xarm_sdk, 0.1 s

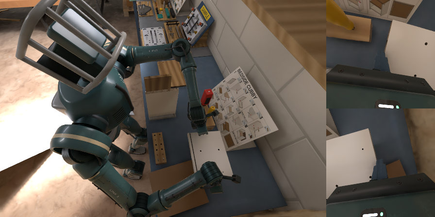R 572 -234 947, 35 2 -94, 17 -98 5, 0. L 524 19 939, 34 7 -94, 20 -98 1, 0. Base. Camera 338 -348 1712, -5 53 -85, 99 12 1
right.set_servo_cartesian([572.3, -233.8, 947.4, 177.1, -20.1, 10.9])
right.set_gripper_position(0)
left.set_servo_cartesian([523.8, 19.1, 939.4, 179.7, -20.2, 11.8])
left.set_gripper_position(0)
base.move(0.0, 0.0, 0.0)

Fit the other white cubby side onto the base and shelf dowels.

right.set_servo_cartesian([533.8, -218.2, 952.4, 178.1, -20.5, 4.5])
right.set_gripper_position(4)
left.set_servo_cartesian([512.8, 29.9, 944.4, 178.3, -20.7, 5.3])
base.move(-0.1, 0.2, 0.0)
